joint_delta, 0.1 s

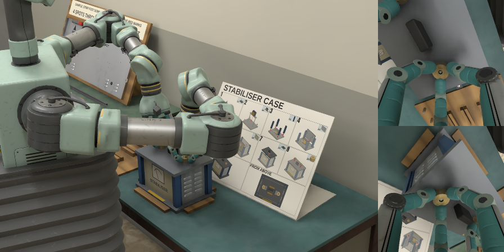R joints 82 20 -85 107 -124 100 113, 426 9 142, -6 19 -98, -54 82 19, 20, tips 0 -18 145, 16 9 147, -16 9 146. L joints 97 43 -105 131 -119 80 -94, 388 127 145, 7 -20 -98, -94 -34 0, 19, tips 0 18 146, 16 -8 146, -14 -9 146. Torso joints 379. Base. Camera -61 -1397 909, 30 86 -41, 94 -35 -3

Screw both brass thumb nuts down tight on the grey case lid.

R456496555501443563855485t500508497i489494495m510492494 L541489443500520447142485t500492497i491506496m509507496 B500500500
